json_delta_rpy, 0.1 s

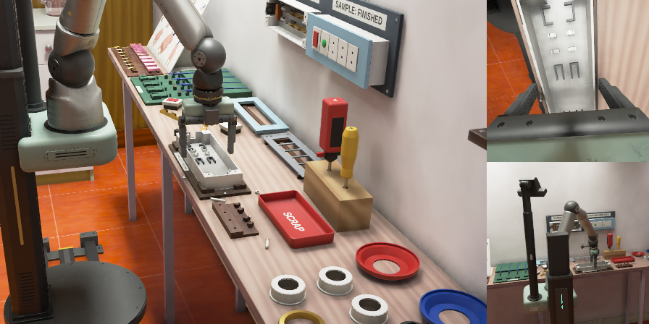R 313 -336 51, 0 0 -100, 100 -4 0, 100. Base. Camera -43 -1648 619, 29 87 -40, 95 -31 3

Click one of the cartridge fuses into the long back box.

{"arm": {"position": {"x": -1.0, "y": -8.4, "z": 5.0}, "rotation": {"roll": 0.0, "pitch": 0.0, "yaw": -6.1}}}
